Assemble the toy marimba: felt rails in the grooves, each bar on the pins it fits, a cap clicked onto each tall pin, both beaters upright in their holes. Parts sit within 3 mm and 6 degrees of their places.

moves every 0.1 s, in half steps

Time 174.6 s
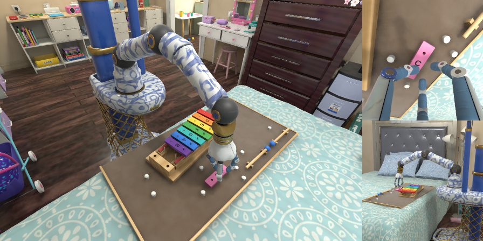C540 R541633339508599491567488427038t500478644i526515647m474515647e488541406

R501512498518502517500t500477504i511506500m490506500
R498512499513502514500t500487501
hold
R500504500t500498500
hold
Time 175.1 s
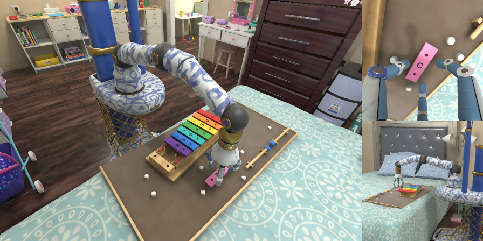C540 R541635340500600499567499426063t500461646i535520647m466519647e491554402

R500500500
R500502500
R500510500
R500522500502500501500
R499528502
R499526502
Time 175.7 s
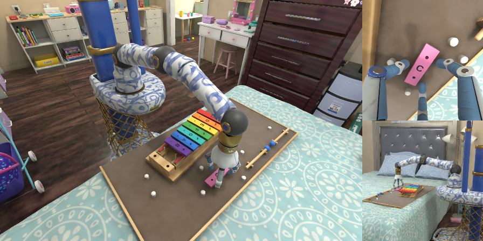C540 R541638340500600500567500426063t500460647i535520647m466519647e491557401

R499516502
R500506500
hold
hold
Rt500515500i495497500m505498500
Rm509496499
